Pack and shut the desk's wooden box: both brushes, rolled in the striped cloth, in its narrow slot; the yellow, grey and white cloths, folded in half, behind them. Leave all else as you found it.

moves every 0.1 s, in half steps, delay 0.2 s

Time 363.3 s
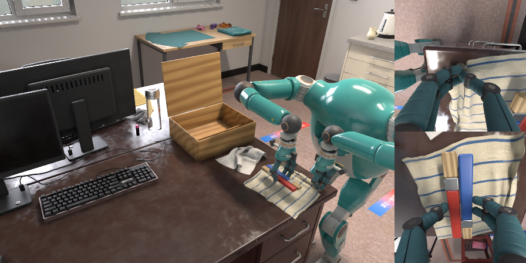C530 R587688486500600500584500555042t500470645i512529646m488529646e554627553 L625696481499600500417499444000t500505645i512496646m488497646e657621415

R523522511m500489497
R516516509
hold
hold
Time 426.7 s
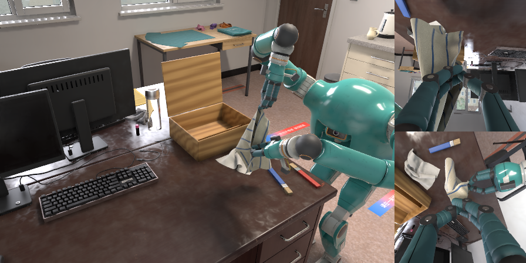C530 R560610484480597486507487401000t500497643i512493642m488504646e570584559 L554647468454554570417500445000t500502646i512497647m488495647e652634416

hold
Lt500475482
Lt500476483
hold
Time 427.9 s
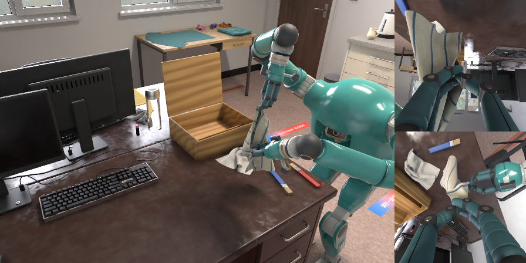C530 R560610484480597486507487401000t500497643i512493642m488504646e570584559 L554647468454554570417500445000t500498643i512497647m488496646e652634416

R500500500502490502500 L503500497500500498500
R500500500502484502500i500488493 L506498492498500498500
R502500500505480503500 L508496490495500497500
R500502500505476505500 L510494490495500497500
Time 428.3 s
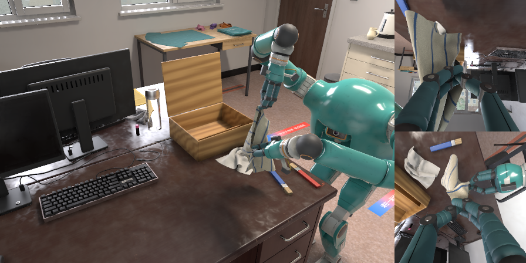C530 R560610484480597486512488401000t500497643i512493642m488504646e570584559 L554647467454555570417500445000t500498643i512497647m488496646e652634416

R500504500507472505500 L510494490495500497500
R500504500507470503500 L512494489495500495500
R500504500507468503500 L514492489493500495500
R500504500507468505500 L514492489493500495500
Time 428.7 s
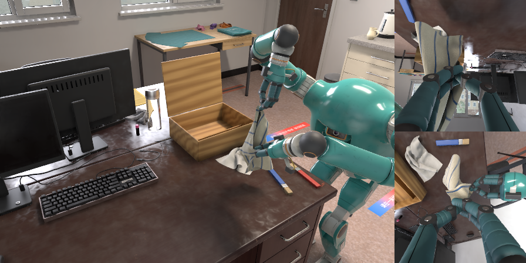C530 R560610484479597486532493405000t500497643i512493642m488505646e569585559 L556646465455559568417500445000t500498643i512497647m488496646e654632416

R500504500507470505500 L514490489495500495500
R500504500507470505500e500500502 L514490489495500497500
R500504500507468505500 L514490489493500497500
R500504500505468505500 L516490488491500496500
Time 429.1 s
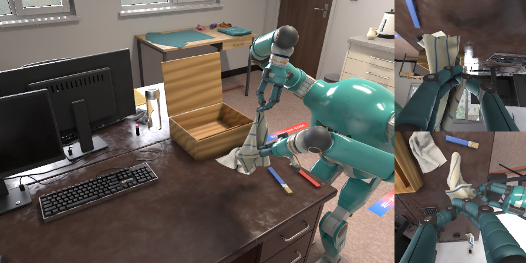C530 R560611484480597486553499415000t500497643i512493642m488505647e568586559 L559644462457563565417500445000t500498643i512497647m488496646e655629415

R500506500505470505500 L516488488489498496500
R500508500507470505500 L518488488485496495500
R500508500507470505500 L518486488481494496500
R500508502507468503500 L520484487477492497500
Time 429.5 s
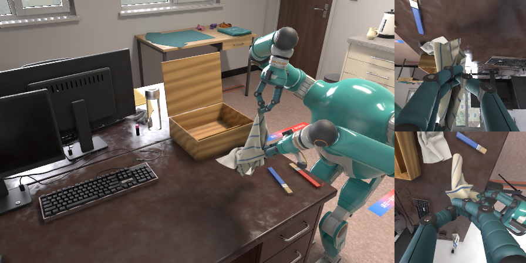C530 R560612484479597486572505430000t500497643i512493642m488505647e568587559 L563642460458569559417498444000t500498643i512497647m488496646e657625414

R500508502507468503500 L522482489477492497500e516462500
R500508500507470505500 L522482489478494495500e515462503
R500508500507470505500 L522482489478494495500
R500510500507470505500e497502505 L522480489477494497500
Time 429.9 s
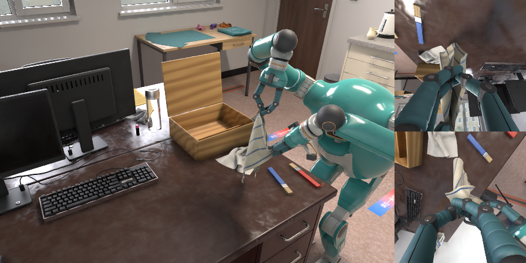C530 R560614484480597486586511450000t500497643i512493642m488505647e567589559 L568638456457579545420491440000t500498643i512497647m488496647e661618414

R498510500505470505500e497500505 L521480491477494497500
R500508500505468505500 L519482494479492497500m500522487
R500510500507468503500 L518484496478492495500
R500510500507470503500 L514482497478496495500
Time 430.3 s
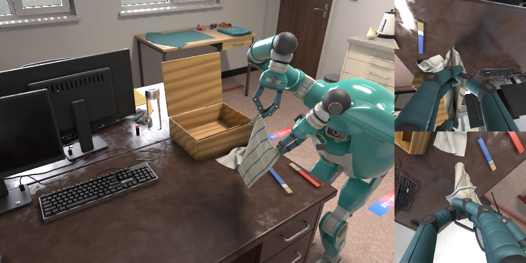C530 R559616484479597486595516472000t500497643i512493642m488505647e566589559 L572634454458586529423483439000t500498643i512497646m488496647e663611415

R500510500507470505500 L512484499482498492500
R498508502507470505500 L512486499483498489500
R500508500507468505500 L512484499483500489500
R500508500505468505500 L510484500483500489500
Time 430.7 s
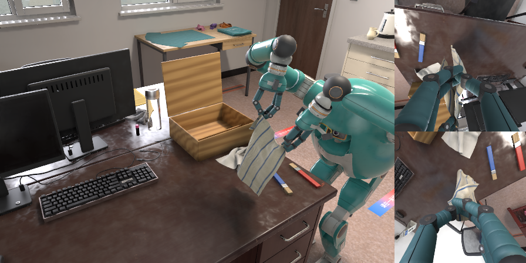C530 R560618484480597487598520496000t500497643i512493642m488505647e565591559 L576631453461591514424477439000t500498643i512497647m488496647e663606417

R500510500505470505500 L510486500485500489500
R498510500507470505500 L511488502486500491500
R500510500507470503500e498500502 L509486502486500491500
R502508500507470503500 L509486502483500489500
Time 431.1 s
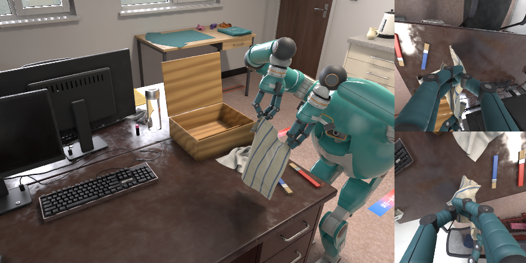C530 R559620484479597486595523520000t500497643i512493642m488505647e563593560 L578628452469595503422476442000t500498643i512497646m488496647e659601421

R500508502507470505500 L506486501483500489500
R500510500505472505500 L505488503486500491500
R500508500505476503500 L505490503490500492500
R500504500504482501500 L504494501492500494500
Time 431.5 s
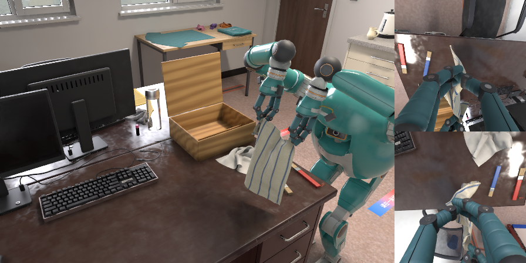C530 R559622484479597487587524543000t500497643i512493642m488505647e563594560 L580625452476597492420475445000t500497643i512497646m488496647e656597425

R500502500502488502500 L502496502493500495500
hold
hold
hold
